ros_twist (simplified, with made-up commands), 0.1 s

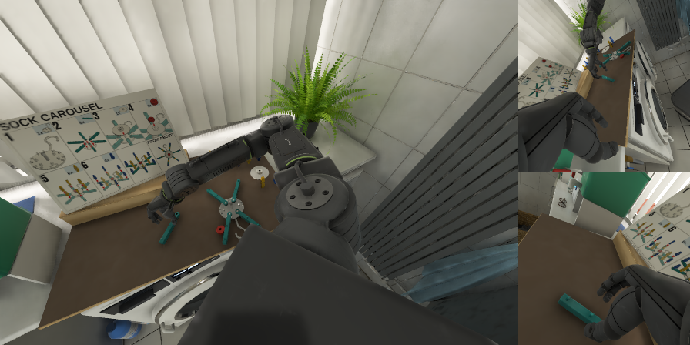R 486 -172 67, -5 16 -99, 95 31 1, 40, tips 12 9 105, 20 61 106, 5 60 106, -9 34 55, -18 33 50. L 524 219 204, 0 -1 -100, -1 100 -1, 14, tips 12 -21 104, 12 -58 105, 6 -36 62, -8 -34 55, -18 -33 50. Base. Head -63 47. Camera 91 -71 583, 32 -61 -73, -89 -46 0

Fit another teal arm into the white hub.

right_twist: {linear: {x: -0.002, y: 0.005, z: -0.004}, angular: {x: 0.04, y: 0.02, z: -0.02}}
right_gripper: {position: 0.029}
right_thumb: {thumb_x: 0.000, thumb_y: 0.032, thumb_z: -0.001}
right_index: {index_x: 0.000, index_y: -0.018, index_z: 0.000}
right_middle: {middle_x: 0.000, middle_y: 0.000, middle_z: 0.000}
right_ring: {ring_x: 0.000, ring_y: 0.000, ring_z: 0.000}
right_little: {little_x: 0.000, little_y: 0.000, little_z: 0.000}
left_twist: {linear: {x: 0.000, y: 0.000, z: 0.000}, angular: {x: 0.00, y: 0.00, z: 0.00}}
left_gripper: {position: 0.013}
left_thumb: {thumb_x: 0.000, thumb_y: 0.000, thumb_z: 0.000}
left_index: {index_x: 0.000, index_y: 0.000, index_z: 0.000}
left_middle: {middle_x: 0.000, middle_y: 0.000, middle_z: 0.000}
left_ring: {ring_x: 0.000, ring_y: 0.000, ring_z: 0.000}
left_little: {little_x: 0.000, little_y: 0.000, little_z: 0.000}
cmd_vel: {linear: {x: 0.000, y: 0.000}, angular: {z: 0.00}}
head: {pan: 0.00, tilt: 0.00}
